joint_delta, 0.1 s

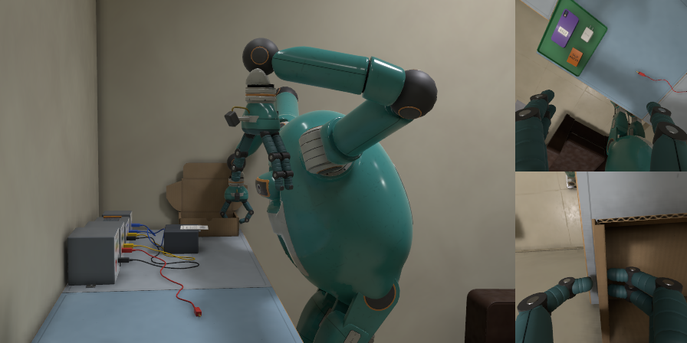R joints 73 131 -110 116 105 -36 -9, 175 -587 794, -1 0 -100, 100 -3 -1, 17, tips 0 -19 130, 12 15 131, -12 15 131. L joints 97 135 -60 120 -59 100 -46, 265 471 1092, 0 0 -100, 50 -87 0, 126, tips 0 75 145, 12 -74 147, -12 -74 147. Torso joints 428. Base. Camera 452 1601 1224, -16 -98 -10, -99 16 1

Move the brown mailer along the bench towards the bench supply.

R500500500500500500500493t500504500i500495500m500499500 B500500500
